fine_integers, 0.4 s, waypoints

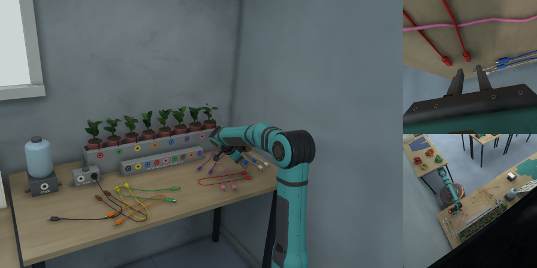R 608 -312 54, -23 -60 -77, 94 -35 0, 29. Camera -440 917 910, 68 -61 -40, -65 -76 5
60767,-31218,5380,21699,14988,-7849,2925

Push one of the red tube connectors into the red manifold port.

60740,-31153,1670,21633,14919,-7850,2925
